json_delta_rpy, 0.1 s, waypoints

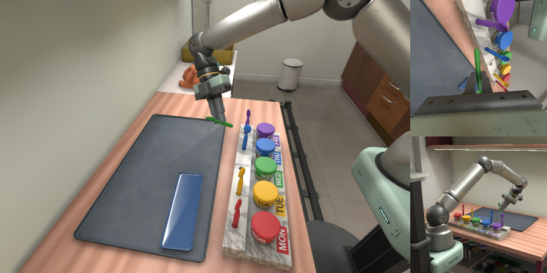R 572 -84 133, -32 50 -80, -79 32 52, 11. Base. Camera 549 442 491, 10 -77 -63, -99 -13 1

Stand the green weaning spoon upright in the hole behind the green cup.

{"arm": {"position": {"x": -8.4, "y": 14.3, "z": 8.5}, "rotation": {"roll": 6.5, "pitch": -2.6, "yaw": 6.4}, "grip": 0.08}, "base": {"forward": 0.0, "left": 0.5, "turn_left": 0.0}}
